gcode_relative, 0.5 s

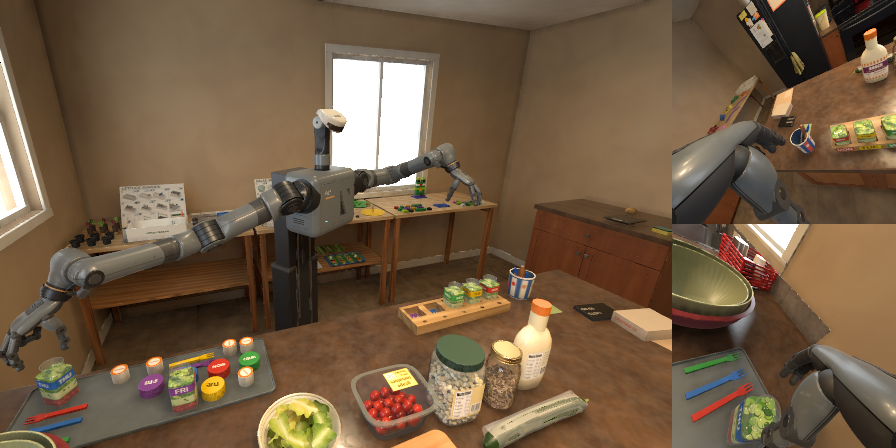R -90 -924 148, 1 1 -100, -11 -99 -1, 67, tips 17 5 124, 27 89 125, 6 89 125, -13 40 67. L 513 381 359, 1 -1 -100, -100 0 -1, 96, tips 17 13 122, 29 -106 123, 6 -107 125, -18 -107 121. Base. Camera 856 -1038 701, -55 77 -32, 81 58 1

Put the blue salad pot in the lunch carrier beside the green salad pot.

T1 G91 G1 X1.5 Y3.6 Z-7.5 A0.0 B0.0 C0.0 S57.4
T1 M100 (thumb) -0.1 5.3 0.0
T1 M100 (index) 0.4 -5.2 0.0
T1 M100 (middle) 0.0 -5.2 0.0
